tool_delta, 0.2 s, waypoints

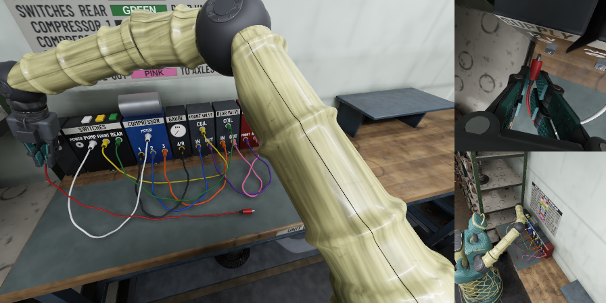R -527 362 426, -32 95 1, 92 31 23, 13. Head -4 39. Camera 499, 0 62 78, 100 0 0

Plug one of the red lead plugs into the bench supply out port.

R507500501500499500487
